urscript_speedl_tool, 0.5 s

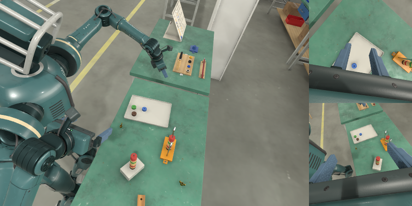R -123 515 376, 33 50 80, 93 -4 -36, 110. L 162 737 958, 47 87 12, 23 0 -97, 41. Base. Camera 1045, 10 72 69, 99 -14 0

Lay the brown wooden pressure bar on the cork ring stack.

speedl(in_tool([0.000, 0.000, 0.000, 0.00, 0.00, 0.00]), a=5) # right
rq_move(0) # right
speedl(in_tool([0.000, 0.000, 0.000, 0.00, 0.00, 0.00]), a=5) # left
rq_move(161) # left
set_base([0.009, 0.009, 0.133])
